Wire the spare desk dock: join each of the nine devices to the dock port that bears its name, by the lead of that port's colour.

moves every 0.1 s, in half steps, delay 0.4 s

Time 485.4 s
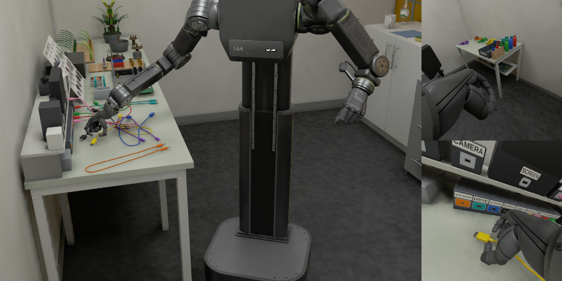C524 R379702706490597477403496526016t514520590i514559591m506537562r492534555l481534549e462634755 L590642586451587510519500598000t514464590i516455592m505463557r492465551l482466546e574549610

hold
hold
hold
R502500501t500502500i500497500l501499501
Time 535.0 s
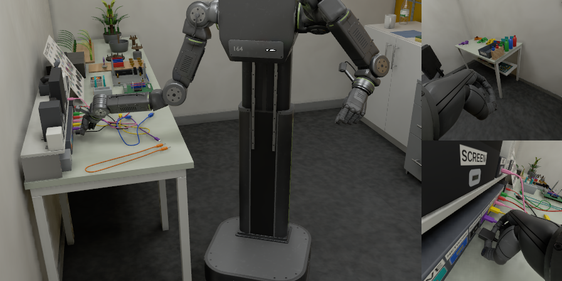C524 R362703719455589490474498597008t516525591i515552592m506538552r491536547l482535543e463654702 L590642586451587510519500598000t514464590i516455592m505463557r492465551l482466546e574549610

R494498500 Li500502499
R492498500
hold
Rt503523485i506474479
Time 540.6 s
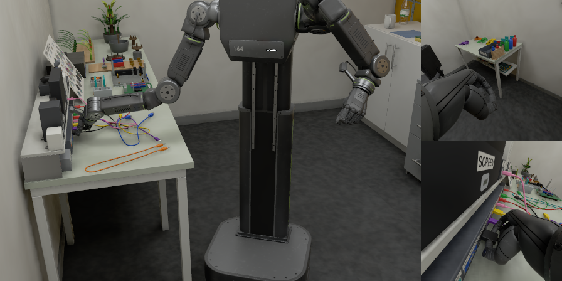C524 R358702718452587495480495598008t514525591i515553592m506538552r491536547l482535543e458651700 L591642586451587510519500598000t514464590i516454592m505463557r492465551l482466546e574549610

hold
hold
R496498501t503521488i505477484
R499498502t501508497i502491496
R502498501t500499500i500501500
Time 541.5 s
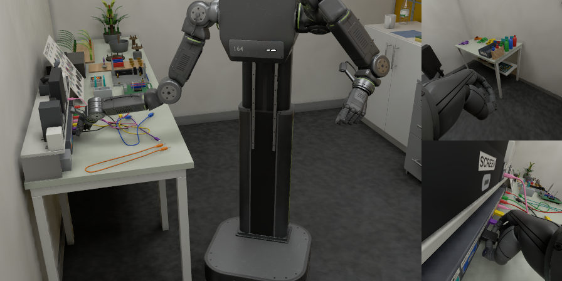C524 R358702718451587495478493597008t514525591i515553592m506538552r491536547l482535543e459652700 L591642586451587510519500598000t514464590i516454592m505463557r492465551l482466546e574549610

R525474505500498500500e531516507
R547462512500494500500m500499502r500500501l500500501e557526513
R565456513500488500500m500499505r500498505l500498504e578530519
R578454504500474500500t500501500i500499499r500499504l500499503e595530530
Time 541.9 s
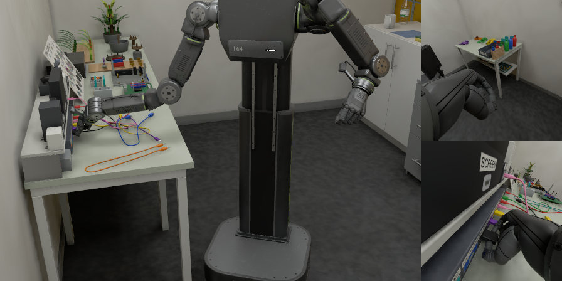C524 R358702718451587495478493597013t514522591i514556592m506538552r491536547l482535543e459652700 L590642586451587510519500598000t514464590i516454592m505463557r492465551l482466546e574549610

R581456493501458498500m500500505l501498504
R571464473501444498500m500500505r500500502l500500502
R556472460499436498500m500500505
R545478453499432496500r500500502l500500501
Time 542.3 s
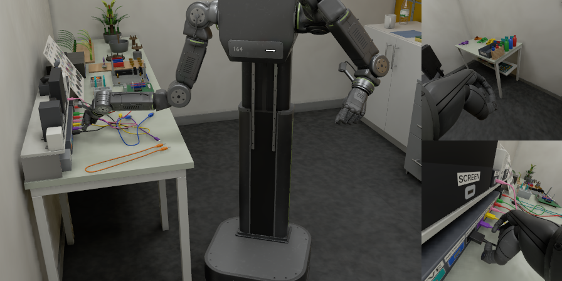C524 R368695719452587492471493595014t514521591i514558592m506537556r491534550l481534546e472657703 L590642586451587510519500598000t514464590i516454592m505463557r492465551l482466546e574549610

R542480450501430496500r500500502l500500501
R541478447501430496500e530484596
R541478447501430496500r500500502l501500501e518476601
R543478448501430496500e505468602
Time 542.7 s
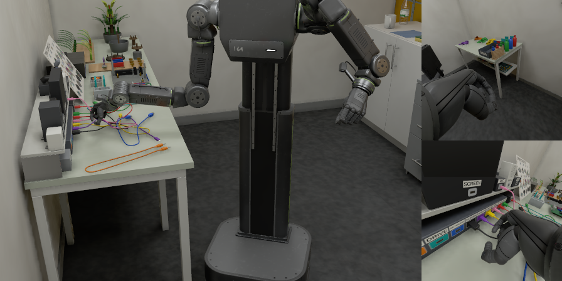C524 R379689713460588476439494579012t514522591i514557591m506537562r491534552l481534548e486659715 L591642586451587510519500598000t514464590i516454592m505463557r492465551l482466546e574549610

R543480448501430496500
R541480447501430498500l500500501
R541480447501430496500e465444604
R541480447503430497500l500499501
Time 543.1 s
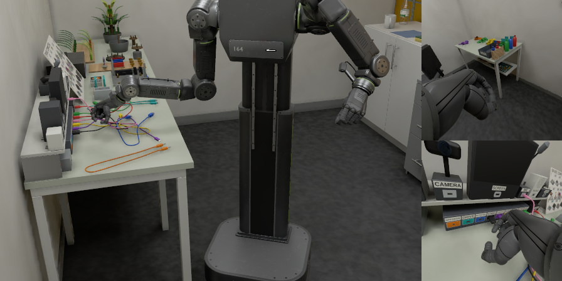C524 R388685702477590462409494541012t514522591i514557591m506537562r492534555l482534549e490655731 L591642586451587510519500598000t514464590i516454592m505463557r492465551l482466546e574549610

R541480447503430497500
R541478445502430499500
R539478445502430499500
R539478445502430499500
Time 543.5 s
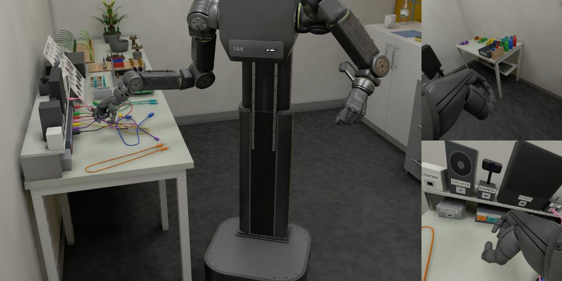C524 R395682693493591459400495505012t514522591i514557591m506537562r492534555l482533550e486647748 L591642586451587510519500598000t514464590i516454592m505463557r492465551l482466546e574549610

R541480445502430499500
R541478445502430501500
R542478444502430501500
R540478443502430501500
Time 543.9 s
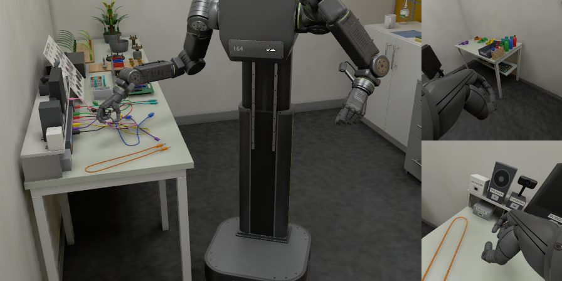C524 R403678682513592463409496458012t514522591i514557591m506537562r492534555l482533550e475636759 L591642586451587510519500598000t514464590i516454592m505463557r492465551l482466546e574549610

R542478444504430501500
R542478444503430503500
R542478444501430502500
R542476442501430502500
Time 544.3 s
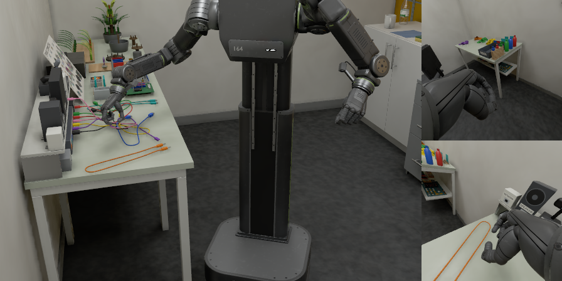C524 R410675673525593472431497428012t514522591i514557591m506537562r492534555l482533550e460626761 L590642586451587510519500598000t514464590i516454592m505463557r492465551l482466546e574549610

R542476442501432502500
R544476442501432502500
R544476442501432504500
R544476442501430504500
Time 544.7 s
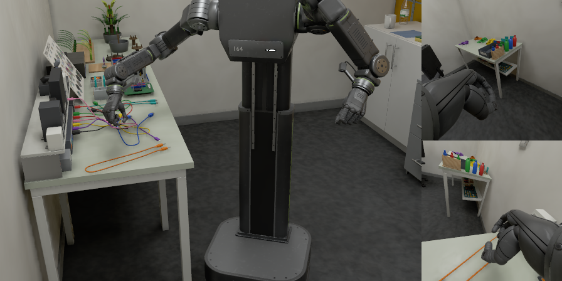C524 R418671663533593487468498405012t514522591i514557591m506537562r492534555l482533550e447622755 L590642586451587510519500598000t514464590i516454592m505463557r492465551l482466546e574549610

R544478442501430504500
R544478444501432504500e433462409
R541478445499434504500e442464408
R535478454499442504500e458476417
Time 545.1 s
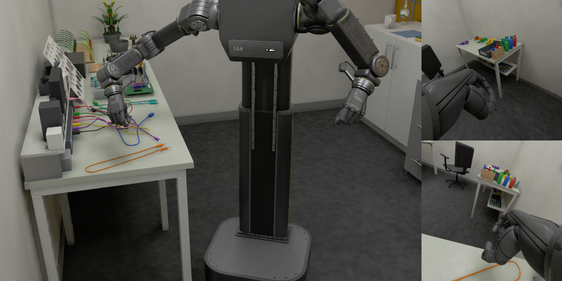C524 R426668653533594502510499400012t514522591i514557591m506537562r492534555l482533550e434618743 L590642586451587510519500598000t514464590i516454592m505463557r492465551l482466546e574549610

R528480460499452504500e472490425
R524484469499462502500e481494436
R522486475499468502500e488496449
Re493498467
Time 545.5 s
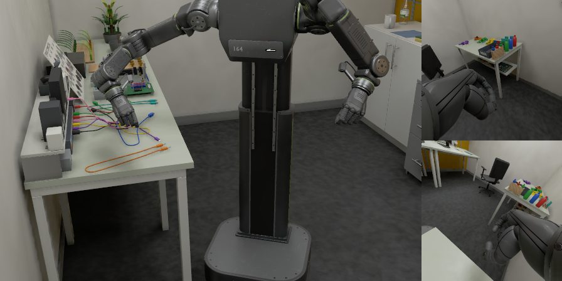C524 R434664642527595516552500415012t514522591i514557591m506537562r492534555l482533550e424613727 L590642586451587510519500598000t514464590i516454592m505463557r492465551l482466546e574549610

R508494494
R502498501498498499500
hold
hold
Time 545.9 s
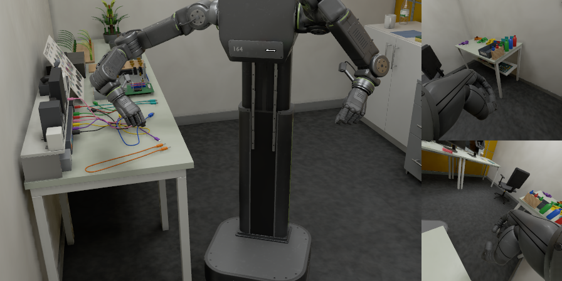C524 R437662638523595520566500425012t514522591i514557591m506537562r492534555l482533550e422612718 L590642586451587510519500598000t514464590i516454592m505463557r492465551l482466546e574549610

hold
B499499499
B495496494
B486489485
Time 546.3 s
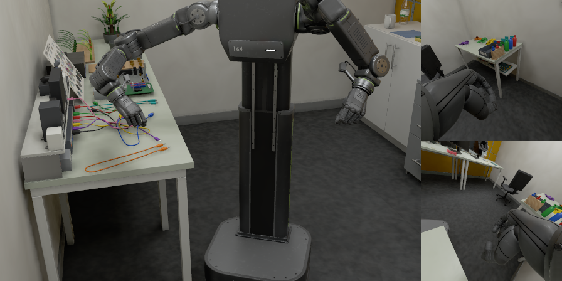C524 R437662638523595520567499426012t514522591i514557591m506537562r492534555l482533550e422612718 L590642586451587510519500598000t514464590i516454592m505463557r492465551l482466546e574549610

B475481475
B466473465
B458467457
R497500510500500500500 B453464452
B450462449
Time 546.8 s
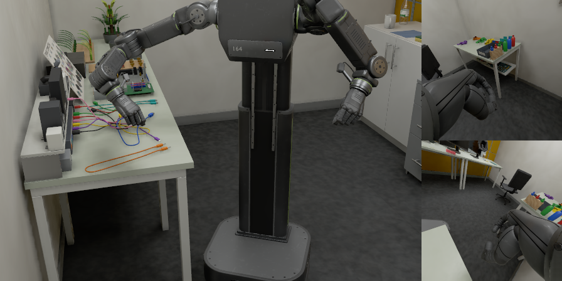C524 R434662645523595519565500424012t514522591i514557591m506537562r492534555l482533550e419611730 L586643588451586512522500597000t514464590i516454592m505463557r492465551l482466546e567549616

R504498499 B450462448
B451463450
B455467454
B462471460
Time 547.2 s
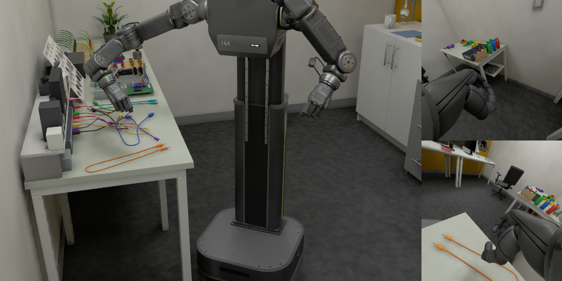C524 R418662684525595516554500416012t514522591i514557591m506537562r492534555l482533550e415611771 L561642608453587517535500594000t514464590i516454592m505463557r492465551l482466546e546549637

B470477469
B480484479
B490492490
hold
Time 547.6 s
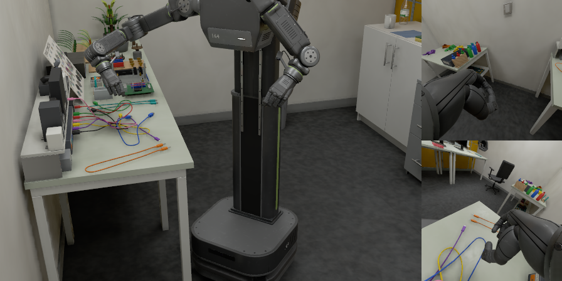C524 R407662727527595512541500409012t514522591i514557591m506537562r492534555l482533550e417612811 L538642631456587524548500588000t514464590i516454592m505463557r492465551l482466546e528549661

hold
hold
hold
hold
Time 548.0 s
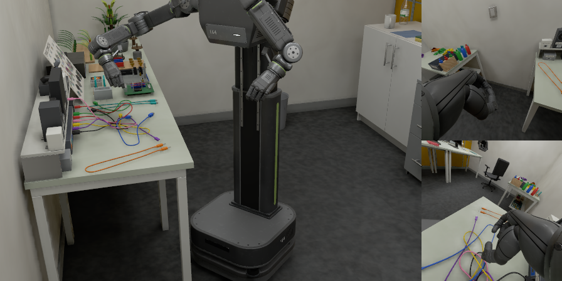C524 R405662744528595510536499407012t514522591i514557591m506537562r492534555l482533550e419612822 L530642641458587526553500585000t514464590i516454592m505463557r492465551l482466546e523549668

hold
hold
hold
hold
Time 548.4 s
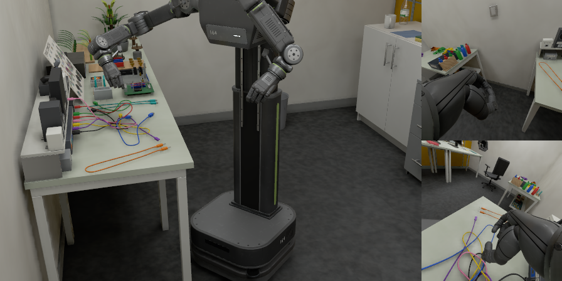C524 R405662742528595511536500407012t514522591i514557591m506537562r492534555l482533550e419612822 L531642640458587526553500585000t514464590i516454592m505463557r492465551l482466546e523549668

hold
hold
R502510509499492502500t500504500i500496500e497500495
R500524515499484504500t500505500i500495500e494496492
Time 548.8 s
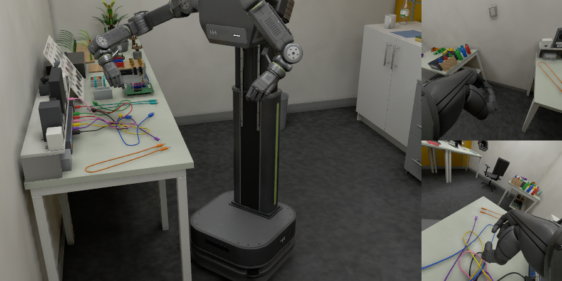C524 R405662742528595511536500407012t514522591i514557591m506537562r492534555l482533550e419612822 L530642640458587526553500585000t514464590i516454592m505463557r492465551l482466546e523549668

R495546524498472506500t500501500i500499500e491496487
R492566533496462507500t501507497i501494497m500500499r500500499l501500499e491504481
R489582543493452508500t500499500i500498500m499500500r500499500l501500500e489508474
R489592545493448508500t501501499i501497499e489512467
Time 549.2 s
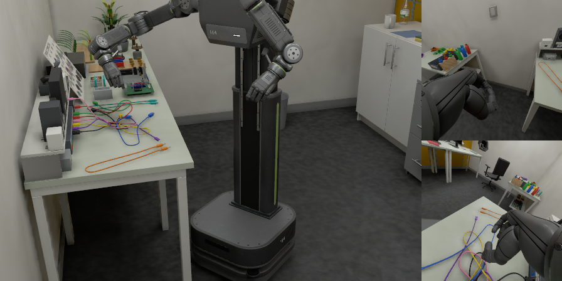C524 R405664744527596512540500408008t514525591i515554592m506537562r492534555l482533550e418611822 L531642640458587526553500585000t514464590i516454592m505463557r492465551l482466546e523549668

R483592537495456509500t501510495i502489495m500500498r500500499l500500499e488520457
R476590524496468507500t500501500i500498500m501500500r500500501l500501500e492528450
R474576511498482506500t501507497i501494497m500500499r500501499l500500499e494530448
R477560501499490504500t500494503i499507503m500500502r500500501l500500501e494526450
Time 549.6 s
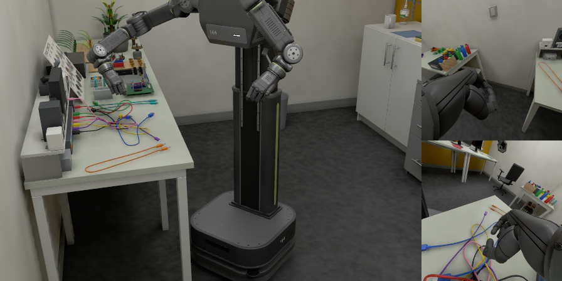C524 R403676749520597514560499420004t514527590i515551591m505537562r492534555l482533550e417612818 L531642640458587526553500585000t514464590i516454592m505463557r492465551l482466546e523549668

R486534498i499506503e495516467
R494514498m500500501
hold
hold
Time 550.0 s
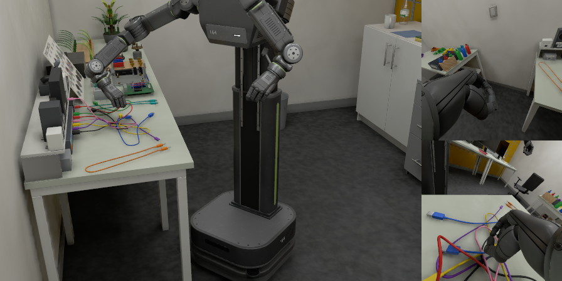C524 R398691753515598515574499432000t515533588i516545588m505537561r492534555l482533549e416617810 L530642640458587526553500585000t514464590i516454592m505463557r492465551l482466546e523549668

hold
R503514503
R505530506e498508485
R506540508e499512481
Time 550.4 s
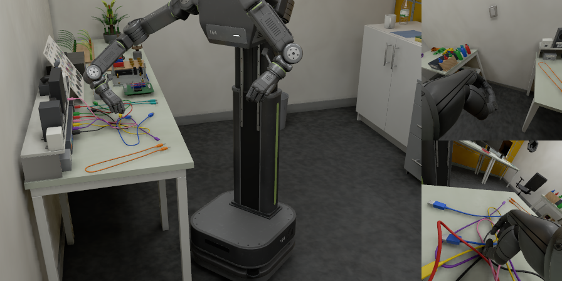C524 R397695753514598515575500433005t515527590i515551592m505537562r492534556l482533550e415618808 L531642640458587526553500585000t514464590i516454592m505463557r492465551l482466546e523549668

R504538507
R504532507
R505526506
R503516503
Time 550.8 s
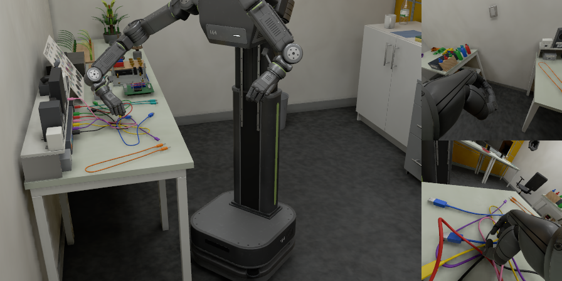C524 R397699754514598515575500433005t515527590i515552592m505537562r492534556l482533550e415619806 L531642640458587526553500585000t514464590i516454592m505463557r492465551l482466546e523549668

hold
hold
hold
R502500501t499504500i500497500
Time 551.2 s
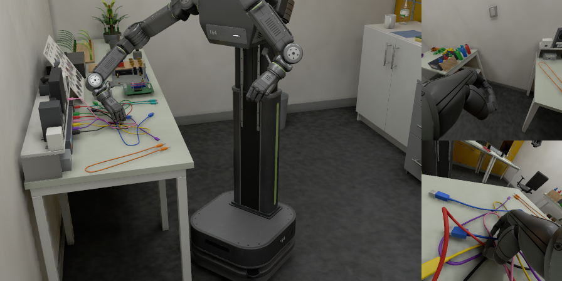C524 R397704755514598515574500433005t515527590i515552592m505537562r492534556l482533550e416622804 L531642640458587526553500585000t514464590i516454592m505463557r492465551l482466546e523549668

R502504501t500506500i501495500
Ri501495500
R504500499500502500500t500504500i500495500
R509492497500508500500i500495499
R515488492500518500500t500503500i501495499
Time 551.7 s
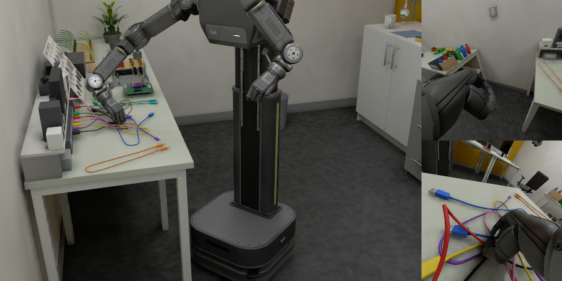C524 R397705754514598515575500433000t515531591i516548592m505536562r492534556l482533550e416622804 L531642640458587526553500585000t514464590i516454592m505463557r492465551l482466546e523549668

R522484488500534500500t500504499i501495498
R530486484500546500500t500500499i501494498
R535488479500558500500t500507495i501493495m500500499r500500499l500500499
R540490478498566499500t502514491i503487490m500500497r500500497l500500498
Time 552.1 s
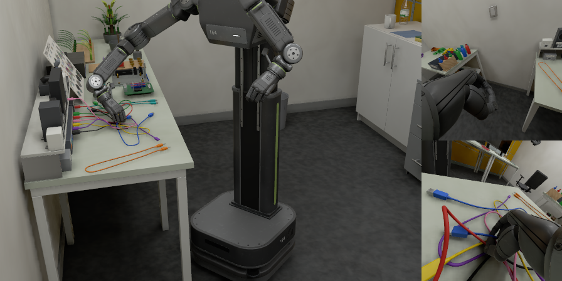C524 R398705754514598515571500430000t515532591i516545592m505536562r492534556l482533550e417621805 L530642640458587526553500585000t514464590i516454592m505463557r492465551l482466546e523549668

R542492477498570499500t502520487i504483486l501500498
R546494478498570499500m500500497l501500498
R548496479500570500500t502518489i504484488m500500497r500500498l501501498e499464531
R547498481500568500500r500500498e492462519
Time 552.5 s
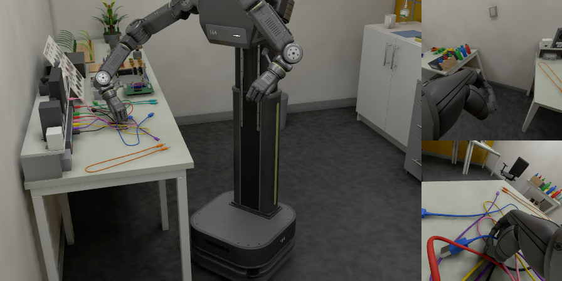C524 R404703750518598510545501410000t516532590i516544592m505536561r492534554l482533549e418617815 L531642640458587526553500585000t514464590i516454592m505463557r492465551l482466546e523549668

R541498483498560499500m500500497r500500498l500500498e489468507
R536498486498548501500r500500498l500500498e496486505
R534498485496540499500m500500497r500500498
R536500484498538499500r500500498l500500498
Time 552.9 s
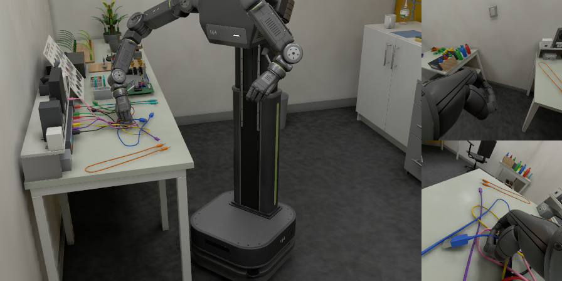C524 R413703746520598501498502400000t516533590i516544591m506537557r492534551l483534547e418611821 L531642640458587526553500585000t514464590i516454592m505463557r492465551l482466546e523549668

R539506480498548499500r500501498e571578542 Li500503499
R539514482501560504500m500501499l500501498
R533518487502566507500m500501499
R526518489502562507500r500501499 Li501502499
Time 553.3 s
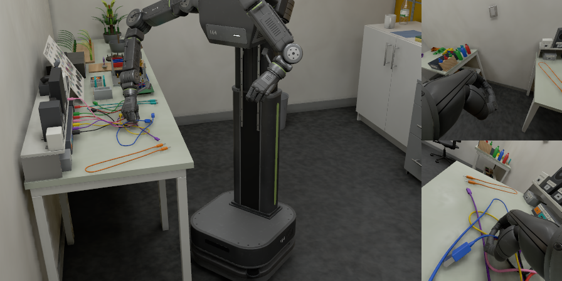C524 R419703742520598495473500404000t516533590i516544591m506537554r492534549l482533544e419611824 L530642640458587526553500585000t514464590i516454592m505463557r492465551l482466546e523549668

R521514492503548505500l500501500
R517512492503532505500
R509508497501516502500r499501499
hold
